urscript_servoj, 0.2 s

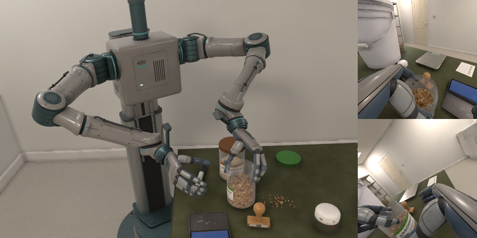R joints 88 47 59 116 -40 65 -1, 590 -34 861, 56 79 -26, 82 -58 1, 93, tips 15 -10 122, 21 103 119, 4 105 123, -13 105 119, -28 102 98. L joints 100 40 67 100 29 57 -70, 653 59 866, 27 -49 -83, -88 -48 0, 77, tips 15 3 123, 21 -89 122, 4 -89 123, -13 -84 120, -28 -83 105. Torso joints 733. Camera 1260 -397 1460, -81 35 -47, 44 90 -8
servoj([1.5310, 0.8170, 1.0315, 2.0225, -0.6940, 1.1380, -0.0219]) # right
rq_move(0) # right
set_thumb([0.015, -0.010, 0.122]) # right
set_index([0.021, 0.103, 0.119]) # right
set_middle([0.004, 0.105, 0.123]) # right
set_ring([-0.013, 0.105, 0.119]) # right
set_little([-0.028, 0.102, 0.098]) # right
servoj([1.7373, 0.6971, 1.1764, 1.7492, 0.5119, 0.9962, -1.2268]) # left
rq_move(44) # left
set_thumb([0.015, 0.003, 0.123]) # left
set_index([0.021, -0.089, 0.122]) # left
set_middle([0.004, -0.089, 0.123]) # left
set_ring([-0.013, -0.084, 0.120]) # left
set_little([-0.028, -0.083, 0.105]) # left
set_torso([0.733])

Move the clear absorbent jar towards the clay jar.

servoj([1.7288, 0.6940, 1.1654, 1.7474, 0.4917, 0.9774, -1.1996]) # left
rq_move(85) # left
set_thumb([0.016, -0.020, 0.123]) # left
set_index([0.021, -0.077, 0.123]) # left
set_middle([0.004, -0.083, 0.123]) # left
set_ring([-0.013, -0.081, 0.120]) # left
